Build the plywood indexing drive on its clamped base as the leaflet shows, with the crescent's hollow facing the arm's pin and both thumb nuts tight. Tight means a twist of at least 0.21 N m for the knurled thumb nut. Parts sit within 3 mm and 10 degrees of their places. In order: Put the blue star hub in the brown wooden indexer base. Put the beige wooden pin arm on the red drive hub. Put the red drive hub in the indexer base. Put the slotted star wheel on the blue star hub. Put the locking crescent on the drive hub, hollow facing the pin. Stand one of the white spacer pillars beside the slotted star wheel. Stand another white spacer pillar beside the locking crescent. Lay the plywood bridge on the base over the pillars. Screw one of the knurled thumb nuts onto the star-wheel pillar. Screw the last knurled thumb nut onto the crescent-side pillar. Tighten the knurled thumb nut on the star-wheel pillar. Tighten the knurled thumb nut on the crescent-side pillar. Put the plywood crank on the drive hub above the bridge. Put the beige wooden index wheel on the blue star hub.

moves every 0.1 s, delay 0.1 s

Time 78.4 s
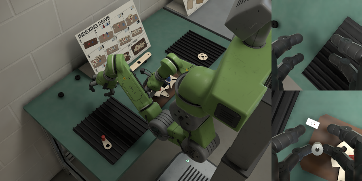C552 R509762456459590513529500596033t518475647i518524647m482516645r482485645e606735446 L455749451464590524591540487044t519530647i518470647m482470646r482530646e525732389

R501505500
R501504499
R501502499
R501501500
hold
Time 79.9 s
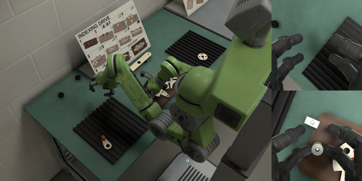C552 R509767456459590513529500596033t518475647i518524647m482516645r482485645e607737446 L455749451464590524591540487044t519530647i518470647m482470646r482530646e525732389

R501505500
R501505500
R501505499
R501504499
R501504500
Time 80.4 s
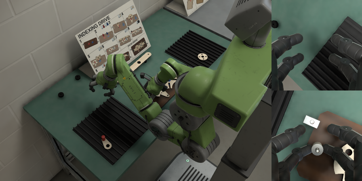C552 R509770456459590513529499596033t518475647i518524647m482516645r482485645e608738446 L455749451464590524591540487044t519530647i518470647m482470646r482530646e525732389

R501505500
R501505500
R501504499
hold
hold
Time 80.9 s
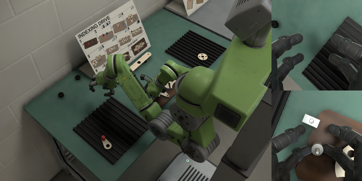C552 R509772456459590513529499596033t518475647i518524647m482516645r482486645e608738446 L455749451464590524591540487044t519530647i518470647m482470646r482530646e525732389

R501501500
hold
Rm500508500r500492500
Rm500507499r500494499
Rr500494498
Rm500509500r500491500
Rm500505502r500493502
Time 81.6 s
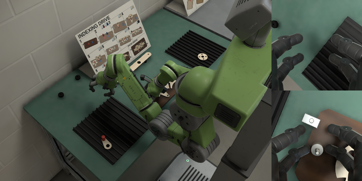C552 R509773456459590513529499596033t518475647i518524647m482522644r482480643e608739446 L455749451464590524591540487044t519530647i518470647m482470646r482530646e525732389

hold
Rr500499502
hold
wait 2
R501484499
R500468501
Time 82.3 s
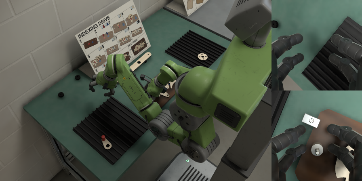C552 R509772456459590513529499596033t518475647i518524647m482527646r482474646e608739446 L455749451464590524591540487044t519530647i518470647m482470646r482530646e525732389

R497458509500501499500
R492456519500503498500e472488502 Le500499500
R485466533500506498500
R481480546500508497500 L502500501
R484488553500509497500 L508500511500503500500
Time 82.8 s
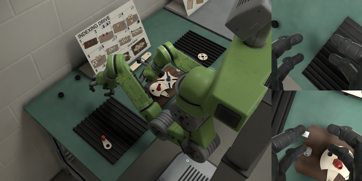C552 R504753467462591515535499594033t518475647i518524647m482527646r482474646e597732447 L455749451464590524591540488044t519530647i518470647m482470646r482530646e525732389

R491491556500510498500 L515500523501506501500
R502493556500510498500 L523500534502509501500
R513494555501510498500 L528499541502511501500
R522495553501510498500 L529500544500512501500
R527496551502509498500 L530501545498512500500
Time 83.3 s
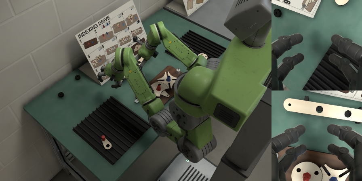C552 R504749497470593520551498586033t518475647i518524647m482527646r482474646e585726455 L465750467467589530588541475044t519530647i518470647m482470646r482530646e526732393

R530497550502509498500 L529503545495512497500
R532498548501509498500 L528504544492511494500
R535498546501509498500e502497507 L526505543489510492500e490479544
R537498544502509497500 L524505541486510491500e489474548
R539498541502509497500 L523506539486510490500
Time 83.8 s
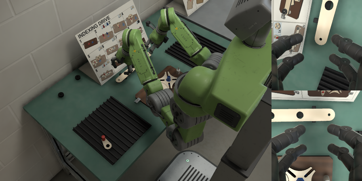C552 R522748524477594526565495576033t518475647i518524647m482527646r482474646e588724463 L481753492481596521583527452044t519530647i518470647m482470646r482530646e524724411

R542498539502510498500 L523507537487509490500
R545500536502510498500 L522510535489508490500
R547499533503510498500 L521512533491507492500
R548500530503510498500 L516514524495504495500
R549501528503509498500 L511514515
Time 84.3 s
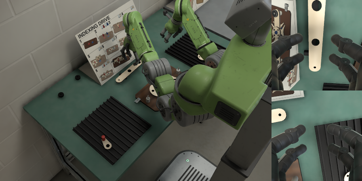C552 R546747545486593533577490563033t518475647i518524647m482527646r482474646e593723467 L493759511499600499577500436044t519530647i518470647m482470646r482530646e519705437

R550501526503510498500 L505509506
R551500523503510498500
R553500519503510498500
R554502516503511498500
R552502511504510499500
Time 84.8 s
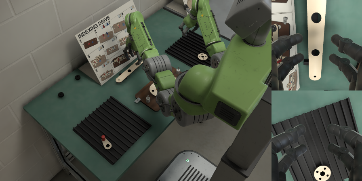C552 R575748559494592539587486547033t518475647i518524647m482527646r482474646e600725469 L495762514500600500577500436044t519530647i518470647m482470646r482530646e520704441

R548503507504509499500
R539502504503508499500
R528501502502506499500
R514500500
R504499499
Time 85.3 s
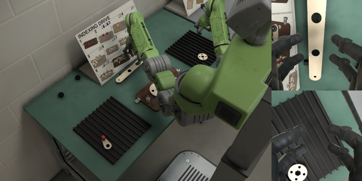C552 R596750563501590543593483534033t518475647i518524647m482527646r482474646e605727467 L495762514500600500577500436044t519530647i518470647m482470646r482530646e520704441

hold
hold
R500499499
hold
L500499498
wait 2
L499506497
L499514497
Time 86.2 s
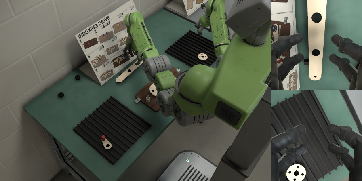C552 R596750563501590543593483534033t518475647i518524647m482527646r482474646e605727467 L495762514500600500577500436044t519530647i518470647m482470646r482530646e520704441

L499521498
L499523499
L500520498
L500513498
L500506498
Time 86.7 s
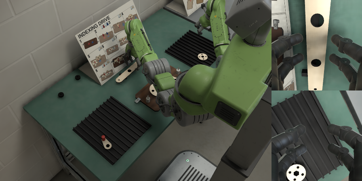C552 R596750563501590543593483534033t518475647i518524647m482527646r482474646e605727467 L495773514500600499577500436044t519530647i518470647m482470646r482530646e519709440

hold
hold
hold
L501499499t500495500i500506500m500505500r500495500
L501499500t500489500i500511500m500510500r500489500
Lt500488500i500512500m500511500r500488500e499503502
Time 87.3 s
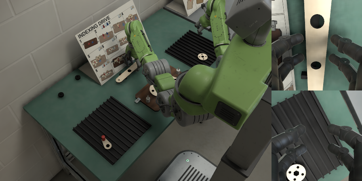C552 R596750563501590543593483534033t518475647i518524647m482527646r482474646e605727467 L495774514500600500577500436038t519527647i518473647m482472646r482528646e519710440

Lt500490500i500511500m500511500r500488500
Lt500497499i500506498m500503499r500496499
L500502498t500492497i500512496m500509497r500490497
L500504498t500493498i500512496m500510497r500489496
Lt500492498i500513496m500511497r500487496
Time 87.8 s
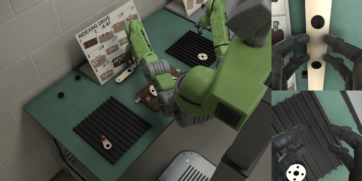C552 R597750563501590543593483534033t518475647i518524647m482527646r482474646e605728467 L495774514500600500577500436020t519517646i518481647m482481646r482520646e519711441

L500504497t500491497i500515495m500513496r500486495
L500505497i500516494m500514495r500485494
Lt500490496i500517494m500515495r500483494
Lt500489496i500519493m500517494r500482494
Lt500488495i500520492m500518493r500481493
Lt500487495i500521492m500519493r500479492
Lt500486494i500523491m500520492r500478491
Lt500485494i500524490m500522491r500477491
Lt500484493i500525489m500523490r500475490
Lt500483493i500526488m500524490r500474489
L500502497t500482492i500528487m500525489r500473488
L500489497i500529486m500527488r500472487
L502472496t500481491i500530485m500528487r500471486
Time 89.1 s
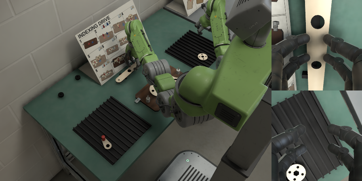C552 R597750563501590543593483534033t518475647i518524647m482527646r482474646e605728467 L495773514500600500577500436019t519516646i518481647m482481646r482519647e519711441

L511459489t500480490i500531484m500529486r500470485
L524457478500501500500
L536471467
L543487460499501500500
Re500499501 L546498457499502500500e525515462
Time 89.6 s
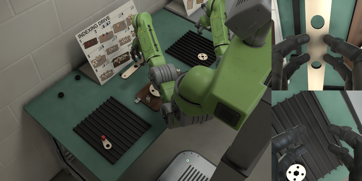C552 R597750563501590543593483534033t518475647i518524647m482527646r482474646e605728467 L506756504499600501576502435019t519516646i518481647m482481646r482519647e525708432

L546502458e523514461
L544505460498501499500e520511463
L540506463498501499500e517512468
L532509471
L522509479
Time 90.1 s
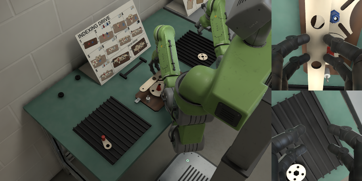C552 R597750563501590543593483534033t518475647i518524647m482527646r482474646e605727467 L529758483499600502574502433019t519516646i518481647m482481646r482519647e537716410

L511506488
L504503495
hold
hold
hold
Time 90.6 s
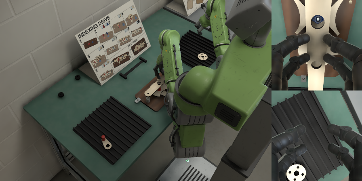C552 R596750563501590543593483534033t518475647i518524647m482527646r482474646e605728467 L533760479499600501575501433019t519516646i518481647m482481646r482519647e540718404

hold
L500500498
L501503498
L501505499500500501500
L500505499
L500504500
L500503498
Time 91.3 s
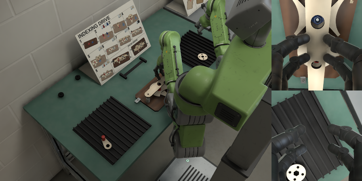C552 R596750563501590543593483534033t518475647i518524647m482527646r482474646e605728467 L534762479498600500575501433019t519516646i518481647m482481646r482519647e540719404

L501501497
L501501498
L500501499
L500502499
L500502499
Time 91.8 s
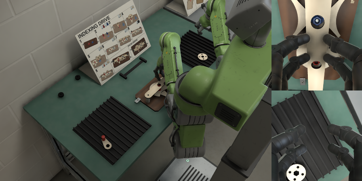C552 R597750563501590543593483534033t518475647i518524647m482527646r482474646e605728467 L534764479498600500575501433019t519516646i518481647m482481646r482519647e540720404

L500503499
L500504499
L500504498
L500504498
L500504498
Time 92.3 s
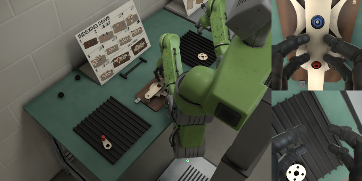C552 R596750563501590543593483534033t518475647i518524647m482527646r482474646e605728467 L534766479499600500575501433019t519516646i518481647m482481646r482519647e540721404

L500503498
L501502499
hold
hold
L499500499
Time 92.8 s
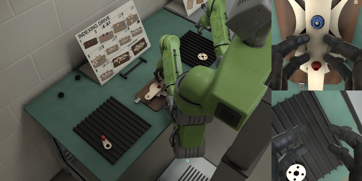C552 R596750563501590543593483534033t518475647i518524647m482527646r482474646e605728467 L534768479498600500575501433019t519516646i518481647m482481646r482519647e540722404

hold
L500500498
L500501498
L501502499
hold
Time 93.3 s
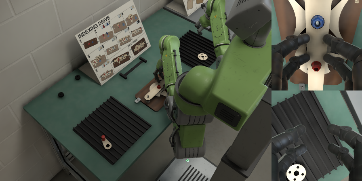C552 R596750563501590543593483534033t518475647i518524647m482527646r482474646e605728467 L534768479499600500574501433019t519516646i518481647m482481646r482519647e540723404

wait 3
L500501498t500481492i500529486m500527487r500471487
Lt500491496i500518492m500516493r500483493
Lt500504499i500501498m500500498r500499498
Lt500510500i500492500m500492500r500507500
Lt500511501i500490500m500491501r500508500
Lt500510501i500490501r500509501
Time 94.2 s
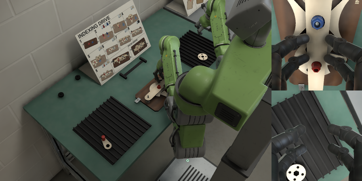C552 R596750563501590543593483534033t518475647i518524647m482527646r482474646e605728467 L534769479499600500575501433028t519522646i518478646m482478646r482522646e540723404

L500499499t500503501i500496501r500504501
Lm500499500
Li500501500r500499500
Lt500499500
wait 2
L500484499t500503500i500497500m500497500r500503500
L496470498501499500500
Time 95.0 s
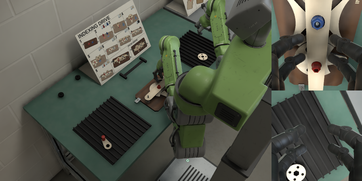C552 R596750563501590543593483534033t518475647i518524647m482527646r482474646e605728467 L534769479498600500575501433039t519527647i518473647m482473647r482527647e540723404

L477469496504496500500
L457476494508492500500i500499500
L445483492510490501500
L441491492510489501500
L441495493511489500500
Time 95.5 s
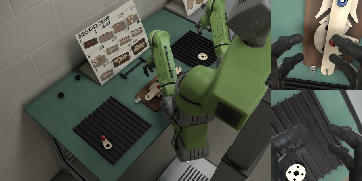C552 R597750563501590543593483534033t518475647i518524647m482527646r482474646e605728467 L518755478498599511581508442044t519530647i518470647m482470647r482530647e536719400

L441497493511489500500
L441497492511489500500
L441497492511489500500
L441497493511489499500
L441497493512489499500
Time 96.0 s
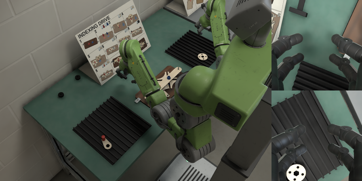C552 R597750563501590543593483534033t518475647i518524647m482527646r482474646e605728467 L485753475495595530591516463044t519530647i518470647m482470647r482530647e526723396

L441497493512489499500
L441498493512490498500
L441498494512490497500
L441498496512489497500
L441498500513489497500
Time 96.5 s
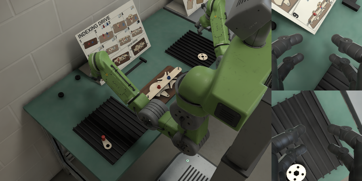C552 R596750563501590543593483534033t518475647i518524647m482527646r482474646e605728467 L452752472493588548598516485044t519530647i518470647m482470647r482530647e513724396

L443500506514489496500
L447503518514489495500
L454505531514490495500
L466507539513491495500
L477510541511492496500
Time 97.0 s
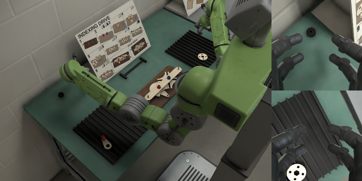C552 R596750563501590543593483534033t518475647i518524647m482527646r482474646e605728467 L422753480490575566600507507044t519530647i518470647m482470647r482530647e494719401

L487513532507494498500
L494514520505496499500
L499509509
hold
hold
